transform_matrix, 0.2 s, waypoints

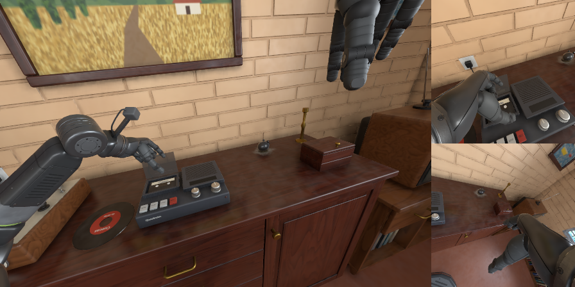R 437 15 388, 0 0 -100, 100 0 0, 96, tips 15 -12 123, 21 106 124, 4 106 125, -13 107 122, -28 104 102. L 444 444 167, 39 -31 -87, -71 -70 -6, 51, tips 15 -2 125, 15 -92 125, 6 -43 73, -10 -39 63, -22 -40 57. Camera 187 51 400, 76 50 -41, 50 -86 -11
right matrix: -0.001 1.000 -0.001 0.437 1.000 0.001 -0.002 0.015 -0.002 -0.001 -1.000 0.388; gripper: 0.096; thumb: 0.015 -0.012 0.123; index: 0.021 0.106 0.124; middle: 0.004 0.106 0.125; ring: -0.013 0.107 0.122; little: -0.028 0.104 0.102
left matrix: 0.587 -0.712 0.385 0.444 -0.642 -0.699 -0.315 0.444 0.493 -0.063 -0.868 0.167; gripper: 0.051; thumb: 0.015 -0.002 0.125; index: 0.015 -0.092 0.125; middle: 0.006 -0.043 0.073; ring: -0.010 -0.039 0.063; little: -0.022 -0.040 0.057

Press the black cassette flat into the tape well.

right matrix: 0.000 1.000 -0.002 0.438 1.000 0.000 -0.001 0.015 -0.001 -0.002 -1.000 0.388
left matrix: 0.591 -0.709 0.385 0.438 -0.640 -0.702 -0.312 0.438 0.491 -0.062 -0.869 0.190; thumb: 0.015 -0.002 0.124; index: 0.015 -0.092 0.126; middle: 0.006 -0.044 0.073; ring: -0.010 -0.040 0.066; little: -0.021 -0.039 0.059
